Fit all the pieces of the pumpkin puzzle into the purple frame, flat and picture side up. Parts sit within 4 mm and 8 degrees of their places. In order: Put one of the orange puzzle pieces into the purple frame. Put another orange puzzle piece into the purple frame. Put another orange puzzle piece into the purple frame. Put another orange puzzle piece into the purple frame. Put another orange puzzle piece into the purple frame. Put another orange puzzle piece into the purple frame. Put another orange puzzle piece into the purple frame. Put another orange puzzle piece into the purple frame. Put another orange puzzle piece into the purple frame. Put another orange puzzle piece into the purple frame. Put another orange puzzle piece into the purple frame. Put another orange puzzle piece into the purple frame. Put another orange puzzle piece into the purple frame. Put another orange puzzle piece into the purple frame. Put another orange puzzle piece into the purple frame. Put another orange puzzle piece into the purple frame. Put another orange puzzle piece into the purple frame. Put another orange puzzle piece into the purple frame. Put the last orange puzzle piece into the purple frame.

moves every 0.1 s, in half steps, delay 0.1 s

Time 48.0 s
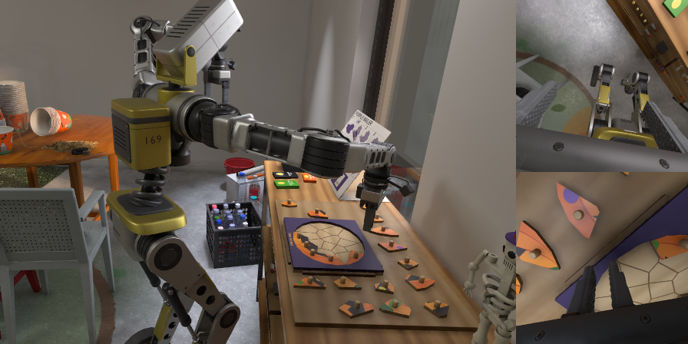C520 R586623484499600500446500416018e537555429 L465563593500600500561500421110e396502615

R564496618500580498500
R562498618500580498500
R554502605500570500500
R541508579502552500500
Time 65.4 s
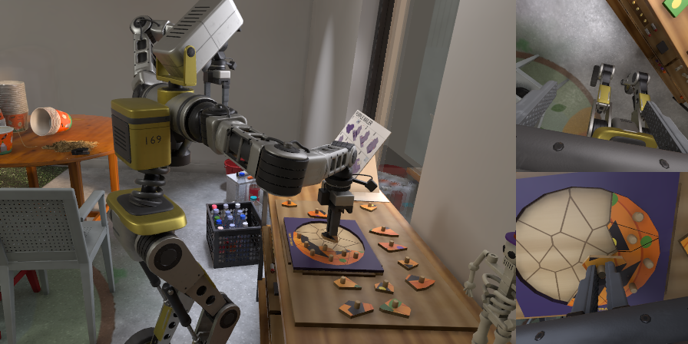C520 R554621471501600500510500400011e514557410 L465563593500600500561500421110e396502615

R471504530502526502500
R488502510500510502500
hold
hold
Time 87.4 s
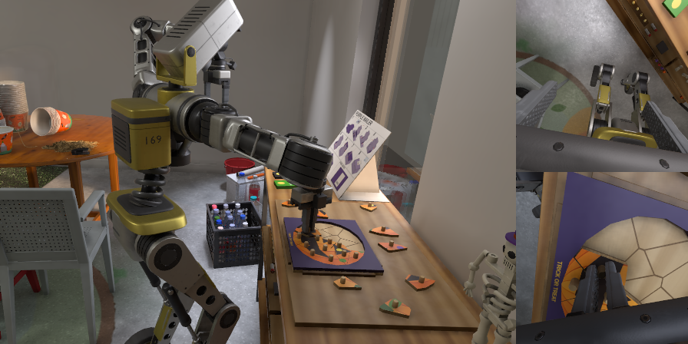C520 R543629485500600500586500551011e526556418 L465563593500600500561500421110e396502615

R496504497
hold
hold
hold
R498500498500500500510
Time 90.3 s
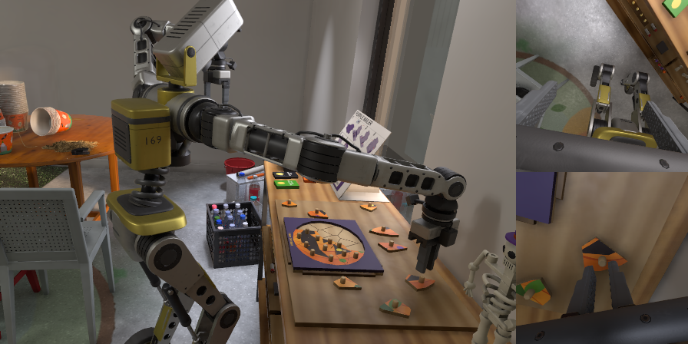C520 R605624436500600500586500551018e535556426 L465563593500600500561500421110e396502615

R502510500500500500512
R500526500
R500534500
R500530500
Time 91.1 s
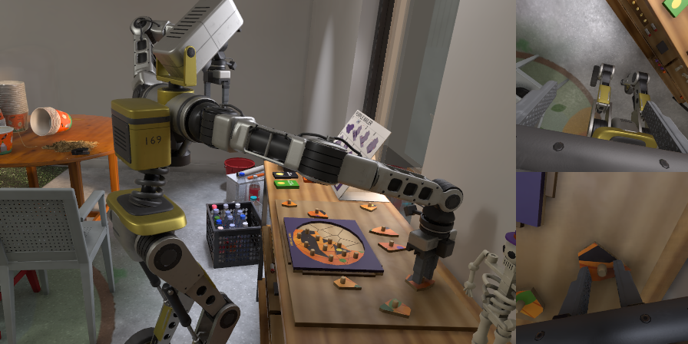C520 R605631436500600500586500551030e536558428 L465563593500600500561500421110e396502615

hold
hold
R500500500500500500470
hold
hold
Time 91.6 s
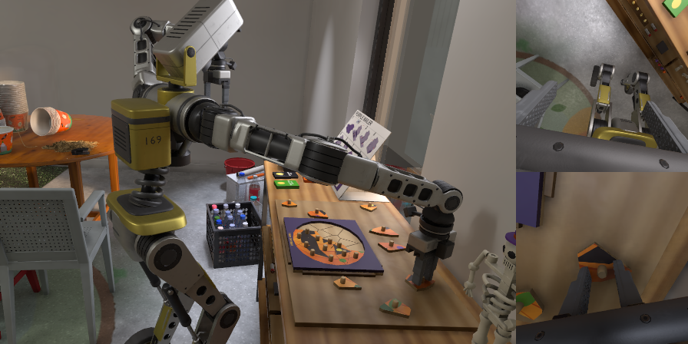C520 R605632436500600500586500551029e536558428 L465563593500600500561500421110e396502615

hold
R500486500
R500460500
R491446509500512500500
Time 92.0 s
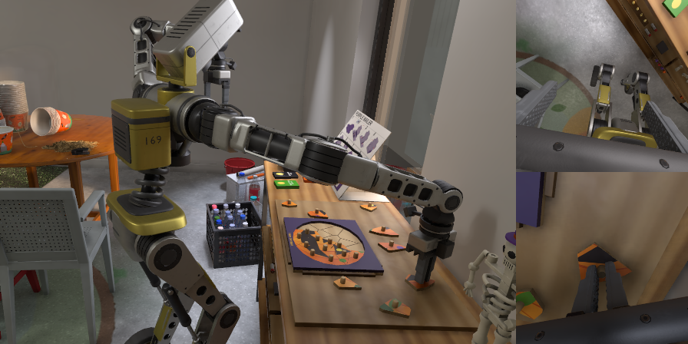C520 R605632436500600500586500551011e536558428 L465563593500600500561500421110e396502615

R476452523500532500500
R460470539500554500500
R444488555500576500500
R434498565500590500500
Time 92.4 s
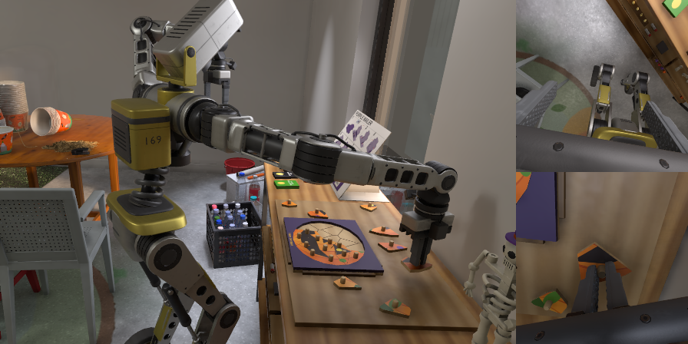C520 R602622439500600500593500536011e531556423 L465563593500600500561500421110e396502615

R429500569502594500500
R429500569502596502500
R428500568502598502500
R429500571502598500500
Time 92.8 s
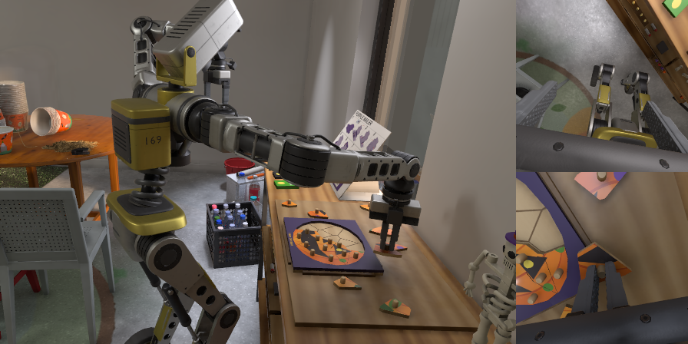C520 R586621454501600500593499464011e525555417 L465563593500600500561500421110e396502615

R429500569502598500500e493506495 Le500500502
R428502568502600502500
R429500569500598500500
R429502569500596502500
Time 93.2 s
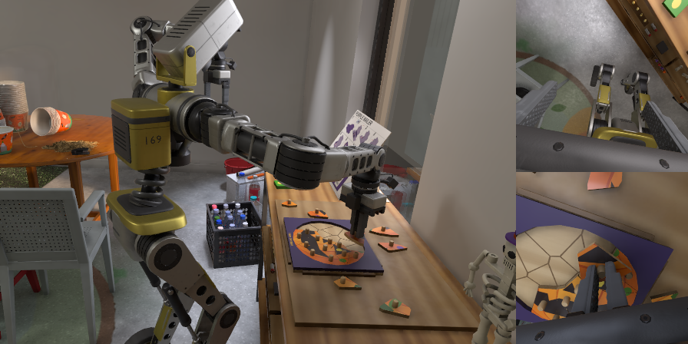C520 R571621469501600500546500411011e523556416 L465563593500600500561500421110e396502615

R432500567502596500500
R432500565502596500500
R432500567502594502500
R439500562500586502500
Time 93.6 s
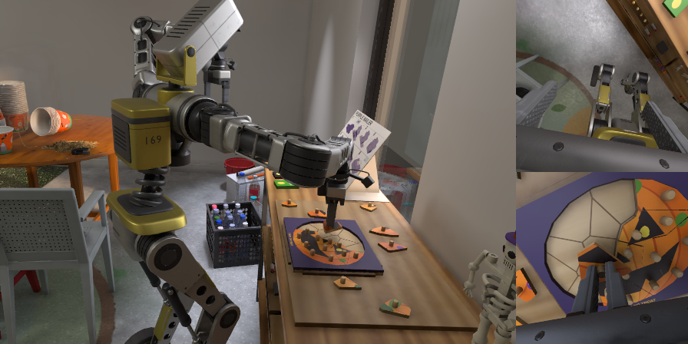C520 R556621484501600500478500402011e526555418 L465563593500600500561500421110e396502615

R451504547500570502500
R465504529500548500500
R484502514
R495500503502506500500
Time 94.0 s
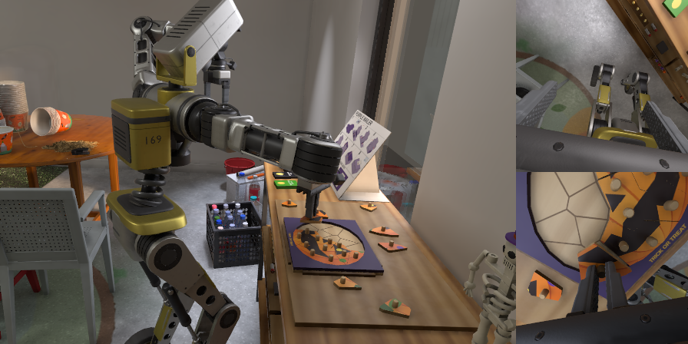C520 R545621494500600500433500425011e533556424 L465563593500600500561500421110e396502615

hold
hold
R500516500
R500530500
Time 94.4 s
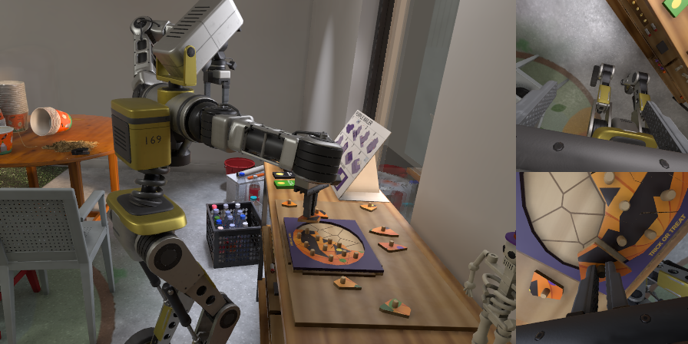C520 R544621495500600501431500427011e532556424 L465563593500600500561500421110e396502615

R500528500
R500520500
R500516500
R500514500
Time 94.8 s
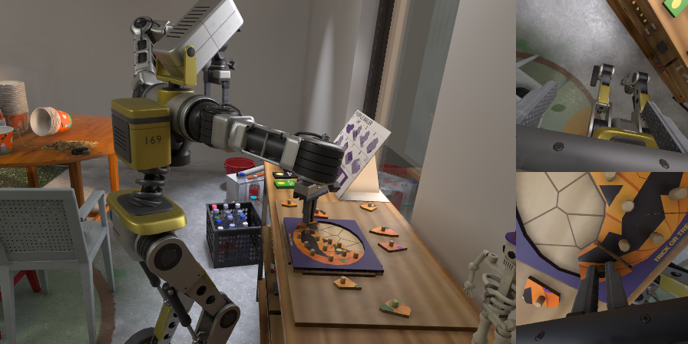C520 R544627495500600500431500427011e533556425 L465563593500600500561500421110e396502615

R498510500
R494508497
R494506499
R498502500
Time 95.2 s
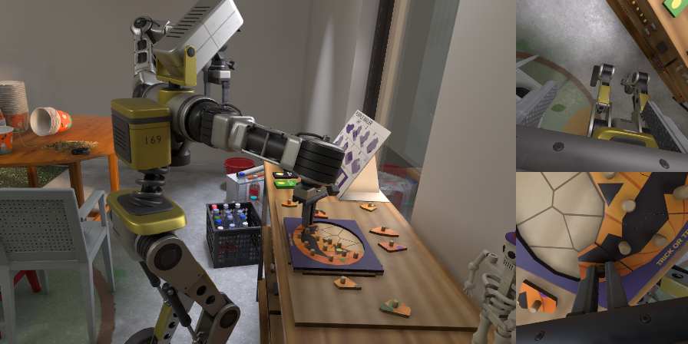C520 R544629494500600500431500427011e533557425 L465563593500600500561500421110e396502615

hold
hold
R500500500500500500510
R500500500500500500507
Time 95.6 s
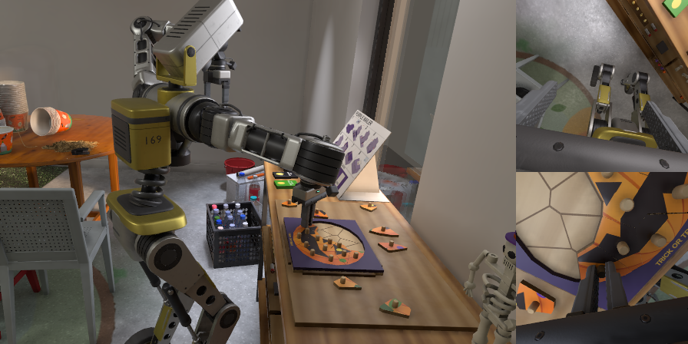C520 R543630494500600500431500427013e533557425 L465563593500600500561500421110e396502615

hold
hold
R500486500
R500460500
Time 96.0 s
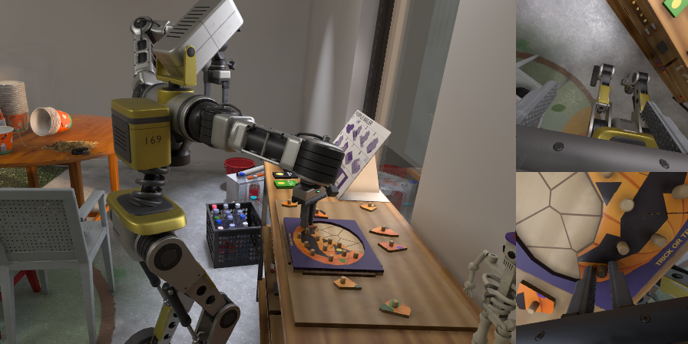C520 R543630494500600500431500427018e533557425 L465563593500600500561500421110e396502615

R511456495498492500500
R530476490498478500500
R559494482500460500500
R587500472500438500500
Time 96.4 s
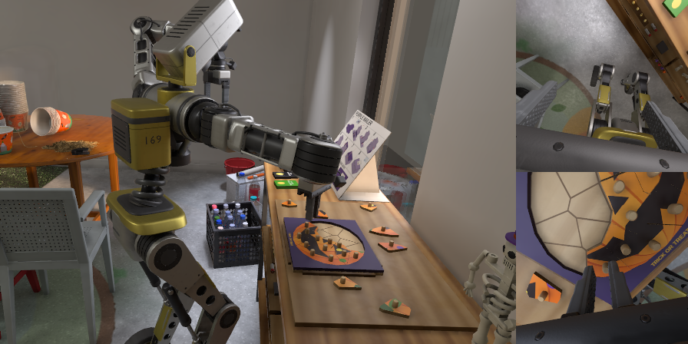C520 R548623493500600500440500420018e532556424 L465563593500600500561500421110e396502615

R604500466500426500500
R610500467500420500500
R610500467500420500500e519492519 Le500500500
R608500465500420500500
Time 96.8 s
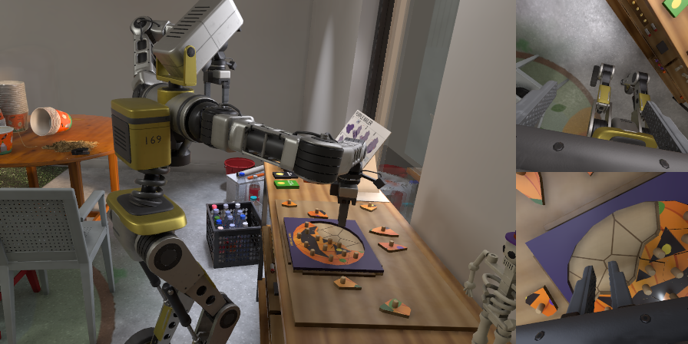C520 R567623487500600500482500402018e533556424 L465563593500600500561500421110e396502615

R610498465500420498500
R608502465500420498500
R597504472500428498500
R572508478498446498500
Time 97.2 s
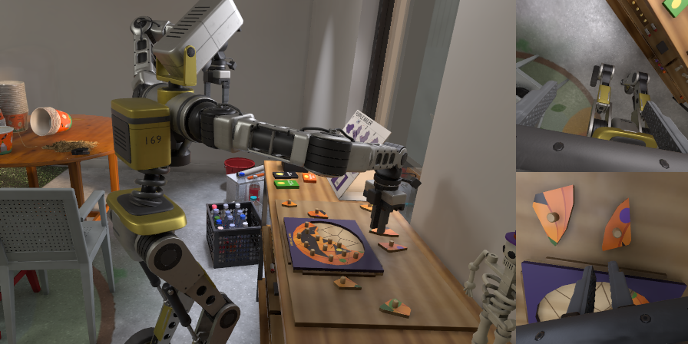C520 R593623478499600501545501411018e539555431 L465563593500600500561500421110e396502615

R542508488498466498500
R519506495
hold
hold
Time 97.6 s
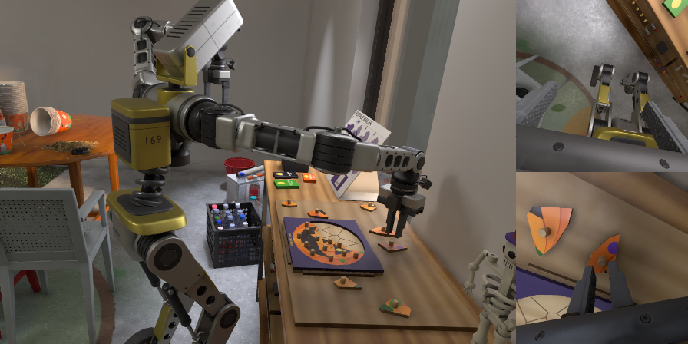C520 R601624476500600500563500422018e542555437 L465563593500600500561500421110e396502615

hold
R498516500500500500512
R500532500
R500536500
R500526500
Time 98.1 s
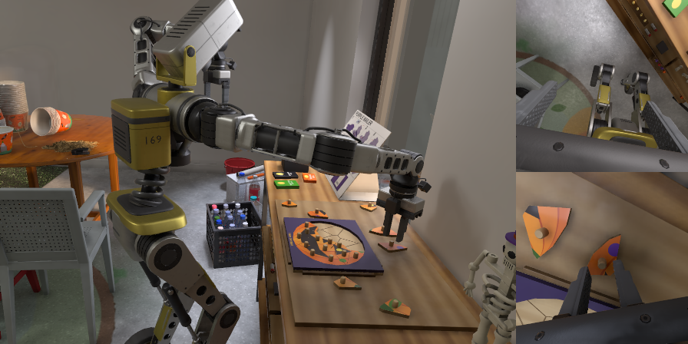C520 R601626476500600500563500422030e543556437 L465563593500600500561500421110e396502615

R500516500
R500510500
hold
hold
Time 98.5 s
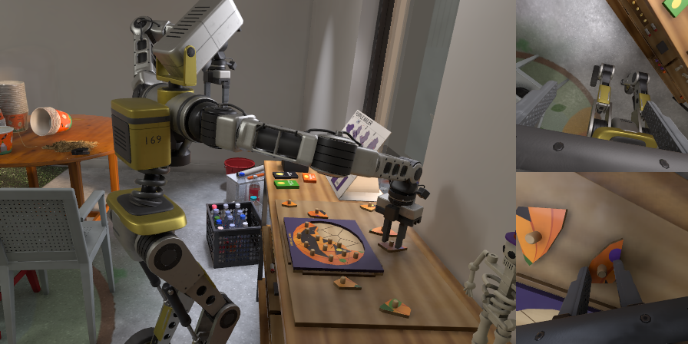C520 R601631476500600500563500422030e543557438 L465563593500600500561500421110e396502615

hold
R500500500500500500470
hold
hold
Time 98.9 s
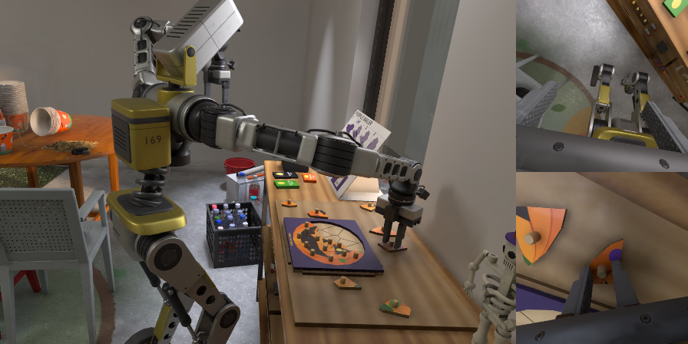C520 R601632476500600500563500422011e543557438 L465563593500600500561500421110e396502615

hold
R500486500
R500460500
R489446506
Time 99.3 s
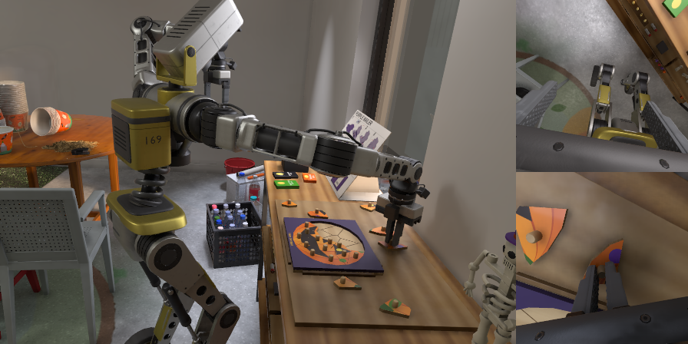C520 R601630476500600500563500422011e543557438 L465563593500600500561500421110e396502615

R469452516500496500500
R443470530500492500500
R415488544500490500500
R397496556500488500500
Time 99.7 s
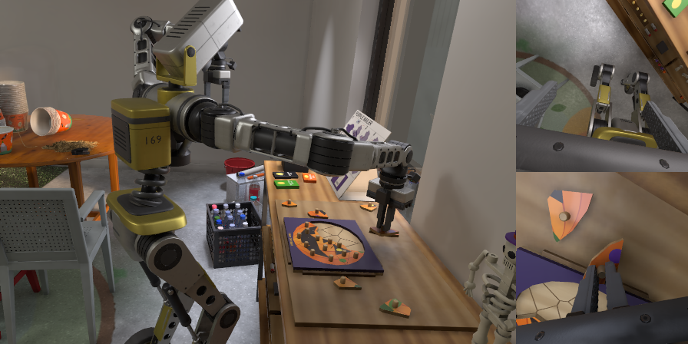C520 R594621480500600500565500424011e540555433 L465563593500600500561500421110e396502615

R392500559500486502500
R393502557500486502500
R391502557502486502500e500494500 Le500500500
R404502549502488502500
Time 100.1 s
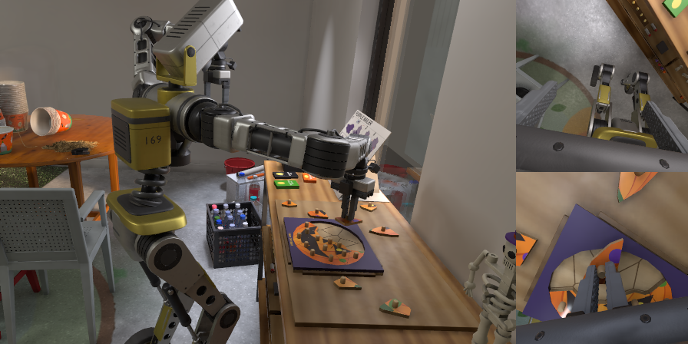C520 R569621493501600500573499432011e537555429 L465563593500600500561500421110e396502615

R428502538500490502500
R456504524500494502500
R482502512
hold
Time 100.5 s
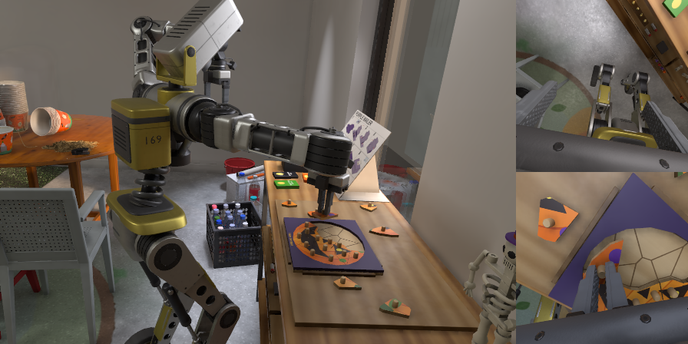C520 R556621500500600500577500436011e539554431 L465563593500600500561500421110e396502615

hold
hold
R500516500
R502530500
R502530500
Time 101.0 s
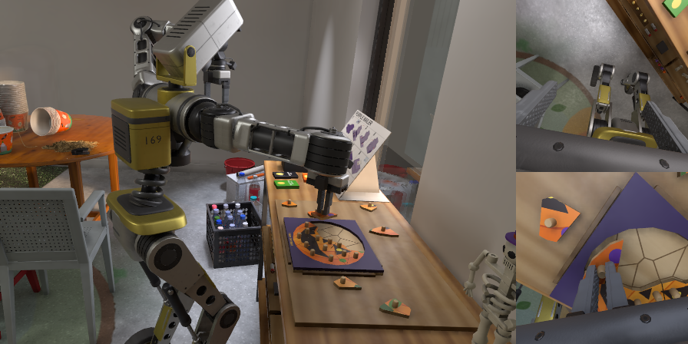C520 R556623500500600500577500436011e539555431 L465563593500600500561500421110e396502615

R500520498
R500514500
R500514500
R497512504
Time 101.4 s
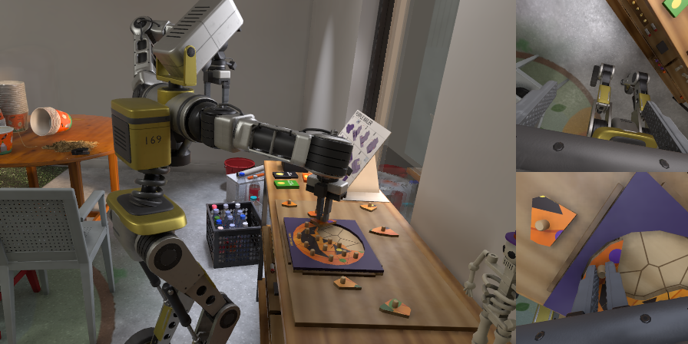C520 R556628500500600500577500436011e539556432 L465563593500600500561500421110e396502615

R497510506
hold
R500502502
hold
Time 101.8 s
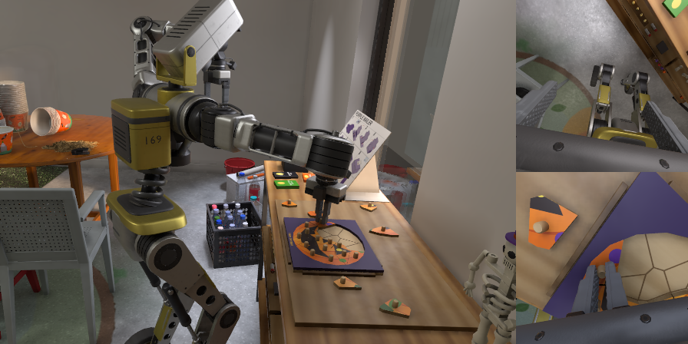C520 R555630501500600500577500436011e540556433 L465563593500600500561500421110e396502615

hold
R500500502500500500510
R500500502500500500507
hold
hold
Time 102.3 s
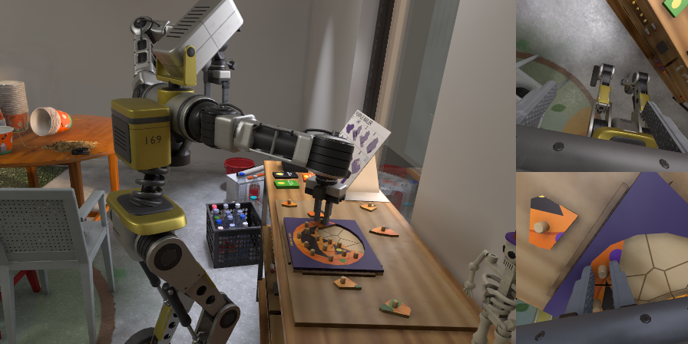C520 R555630501500600500577500436018e540556433 L465563593500600500561500421110e396502615

R500486498
R500460498
R495456509500492500500
R484476524500476500500
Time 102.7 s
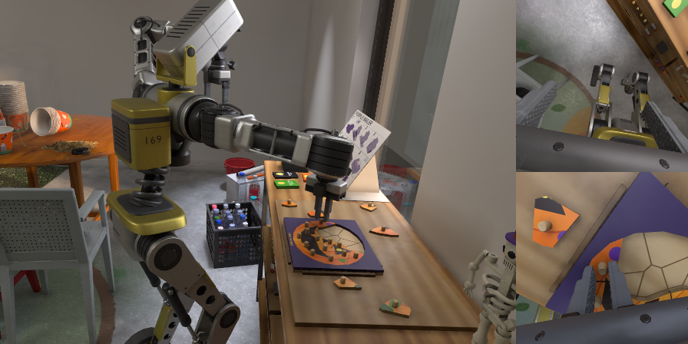C520 R555628501500600500577500436018e540556432 L465563593500600500561500421110e396502615

R473494547500456500500
R460500569500436500500e538494560
R452500584500424500500e543494579
R451500588500420500500e538494586
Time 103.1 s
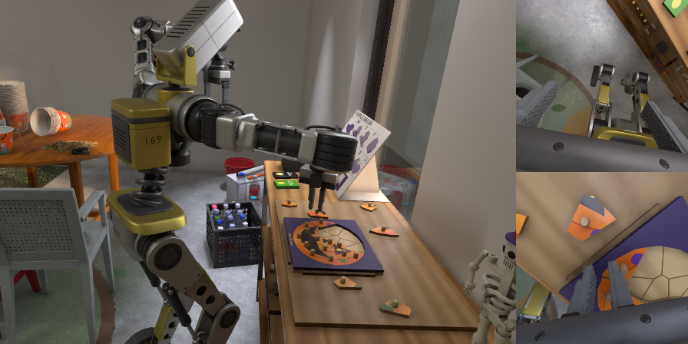C520 R550623510500600500593500463018e544555440 L465563593500600500561500420110e396502615

R451502586500420500500e535498596
R451500586500420500500e528498597
R455502576500430500500e520500588
R465508558502446500500e511504564
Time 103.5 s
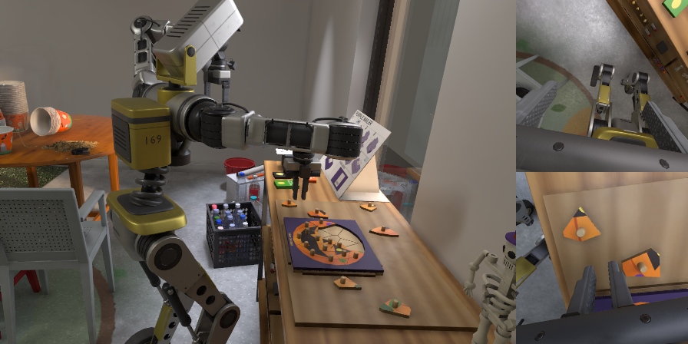C520 R539623529500600499598500522018e552554460 L465563593500600500561500420110e396502615

R479508533502468502500e504504539
R492504513e502502516
R499500504500498500500e499500504
Re500498502
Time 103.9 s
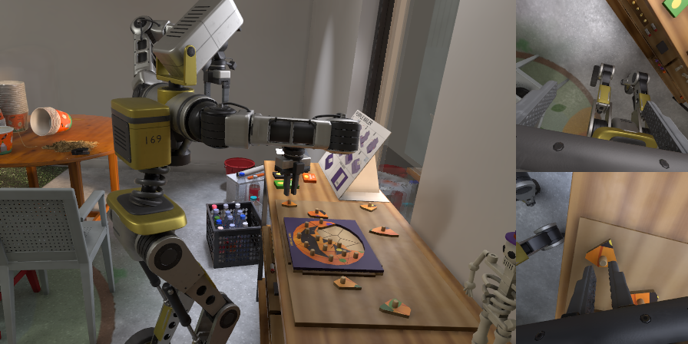C520 R534624537500600500588500547018e554554470 L465563593500600500561500420110e396502615

hold
hold
R500518498500500500512
R500534498
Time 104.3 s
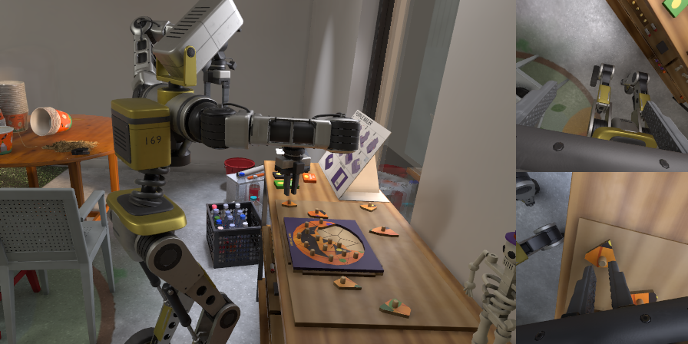C520 R534624538500600500588500547018e554554470 L465563593500600500561500421110e396502615

R500534500
R500524500
R500516500
R500510500
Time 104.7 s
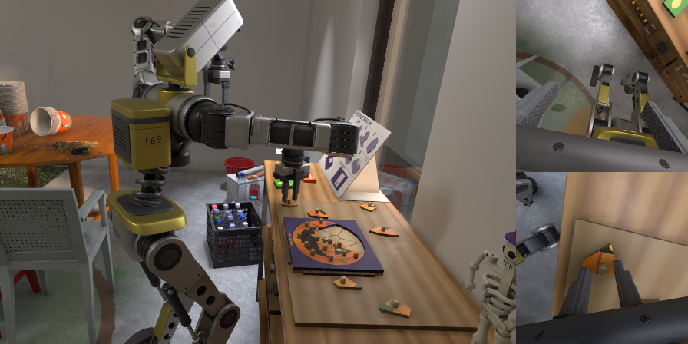C520 R534630537500600500588500547030e554557471 L465563593500600500561500421110e396502615

R500506500
hold
hold
hold
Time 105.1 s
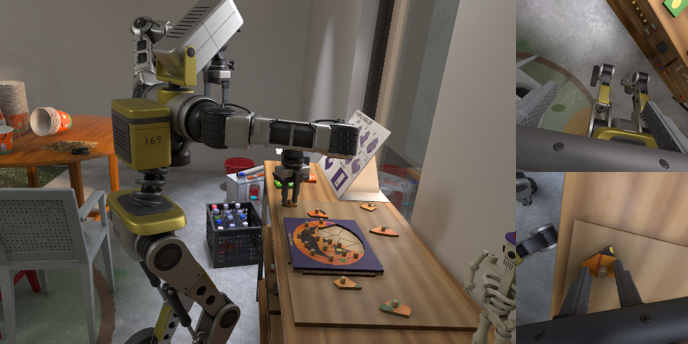C520 R534632538500600500588500547030e554558471 L465563593500600500561500421110e396502615

R500500500500500500470
hold
hold
hold
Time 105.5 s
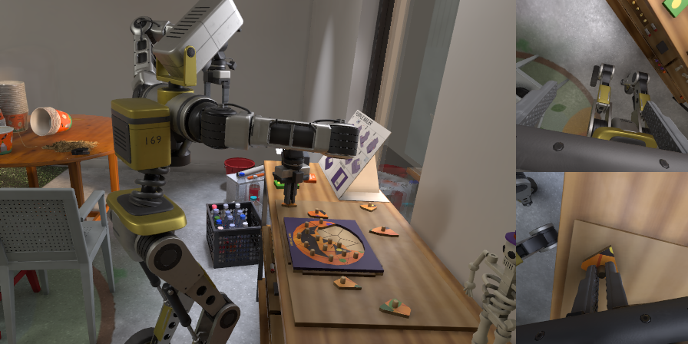C520 R534632538500600500588500547011e554558471 L465563593500600500561500421110e396502615

R500484500
R500458500
R506446489500512500500
R513454466500530500500
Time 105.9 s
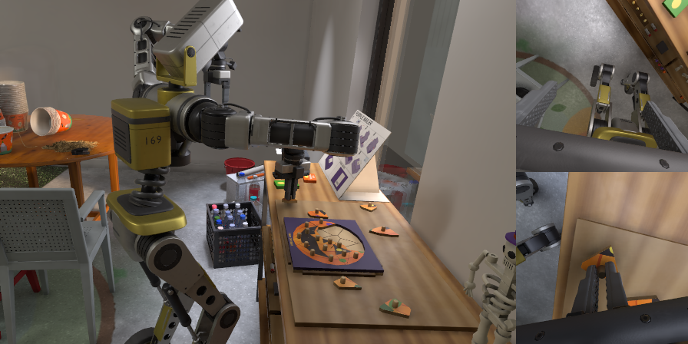C520 R534628538500600500588500547011e554556470 L465563593500600500561500421110e396502615

R525472437500558500500
R538488404500586500500
R547498386500602500500e458498373
R548500380500608500500e445500375
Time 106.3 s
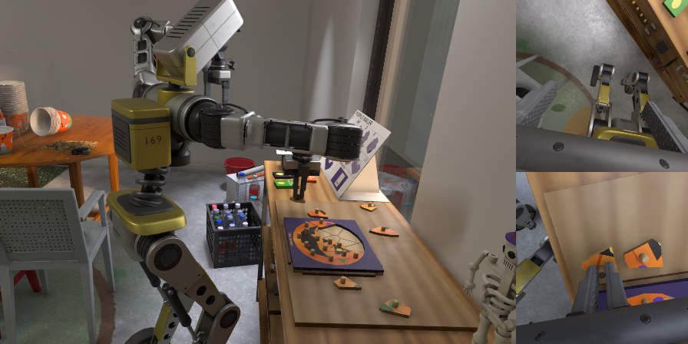C520 R541621521500600500600500498011e551554454 L465563593500600500561500421110e396502615

R547500382500608500500e436506384
R547502382498608500500
R541502395498596500500
R531502422500572500500
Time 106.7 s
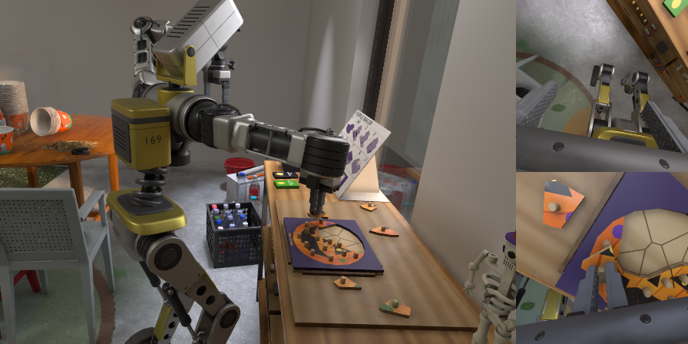C520 R551621496500600500568500427011e537555429 L465563593500600500561500421110e396502615

R519504452500542500500
R507502481498518500500
R503500496
hold
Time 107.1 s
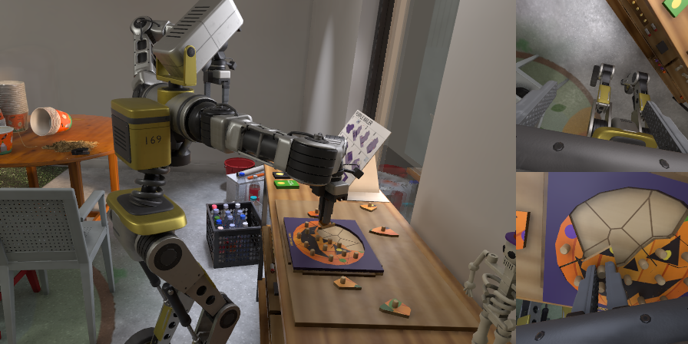C520 R554621487500600500546500411011e529555421 L465563593500600500561500421110e396502615

hold
R500516502
R500530502
R500530500
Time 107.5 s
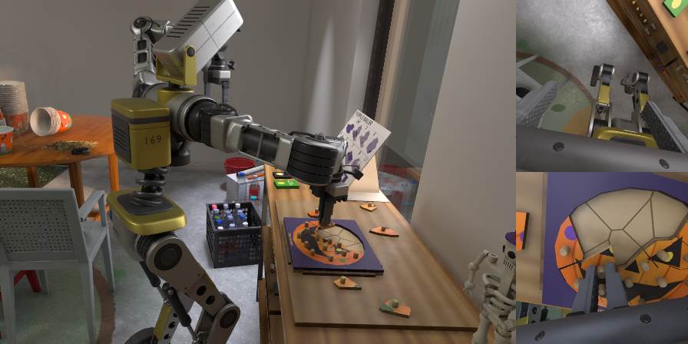C520 R554624488500600500546500411011e530555421 L465563593500600500561500421110e396502615

R500520500
R498516500
R498512502
R498510502
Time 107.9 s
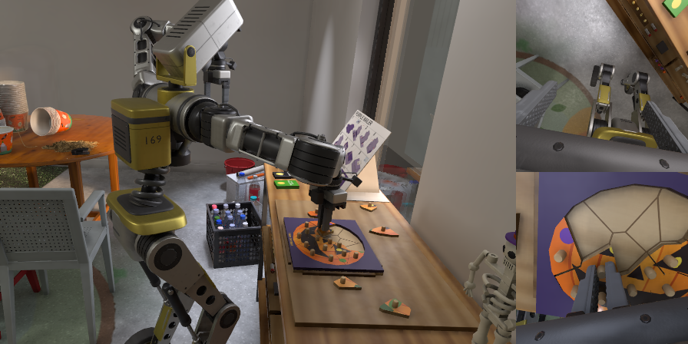C520 R554628488500600500546500411011e530556422 L465563593500600500561500421110e396502615

R496510501
R496506499
R498502500
hold
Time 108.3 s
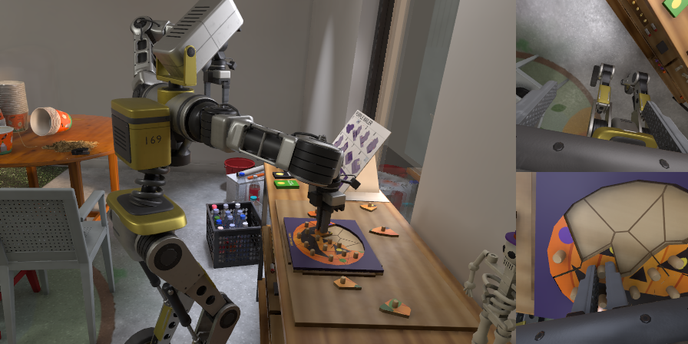C520 R554630488500600500546500411011e531556422 L465563593500600500561500421110e396502615

hold
R500500500500500500510
R500500500500500500507
hold
hold
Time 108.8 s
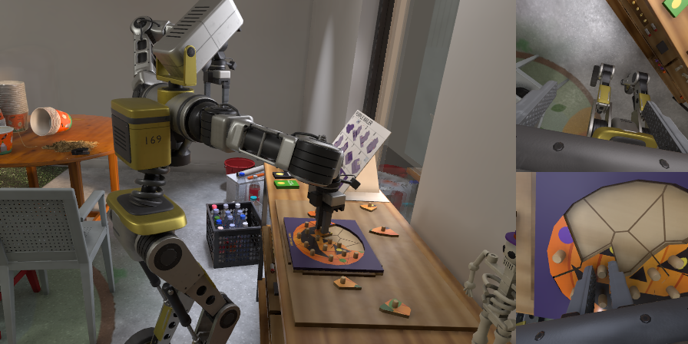C520 R553630488500600500546500411018e531556422 L465563593500600500561500421110e396502615

R500486500
R500460500
R501456510500492500500
R502476531500476500500
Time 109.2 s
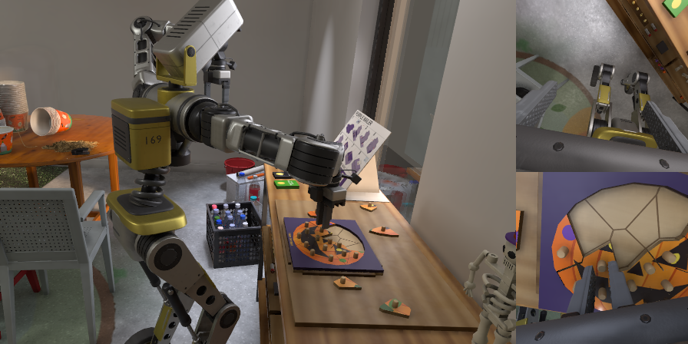C520 R554626488500600500546500411018e530556421 L465563593500600500561500421110e396502615

R504494559500454502500
R506500588500434502500e564492574 Le498500500
R505500606500420500500e569488593
R506498612500416498500
